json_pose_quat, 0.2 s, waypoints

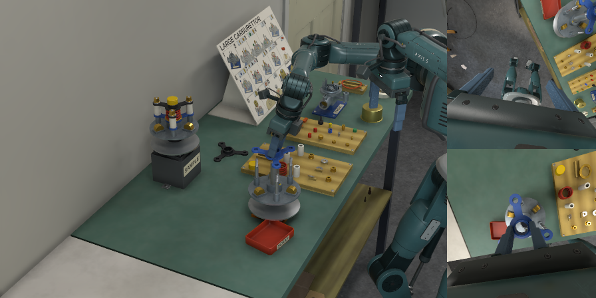R 545 -109 218, 18 -18 -97, -71 -71 0, 33. L 340 93 393, 0 0 -100, 0 -100 0, 110. Base. Camera 1136 1393 1198, -24 -82 -52, -96 29 -2
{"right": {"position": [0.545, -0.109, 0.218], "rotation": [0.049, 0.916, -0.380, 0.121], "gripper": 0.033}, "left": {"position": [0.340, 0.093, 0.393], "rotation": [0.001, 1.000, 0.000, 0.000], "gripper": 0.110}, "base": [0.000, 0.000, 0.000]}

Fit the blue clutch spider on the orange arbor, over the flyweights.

{"right": {"position": [0.542, -0.113, 0.203], "gripper": 0.026}}
